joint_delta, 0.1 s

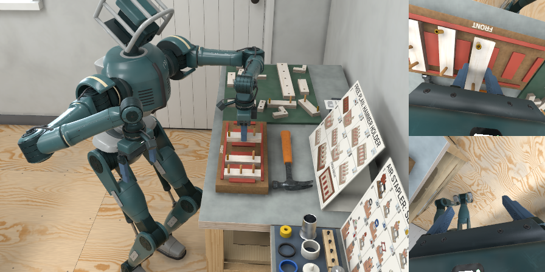R joints 107 78 -84 121 -75 108 -134, 344 -339 1042, 0 0 -100, 0 -100 0, 110. L joints 90 28 -82 97 91 -99 -81, 459 89 968, 1 1 -100, -49 87 1, 37. Torso joints 353. Base. Camera 1162 -1086 1899, -50 66 -56, 81 59 -3

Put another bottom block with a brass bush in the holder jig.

R500501500500500499499500 L474498487501469527498491 B500500500
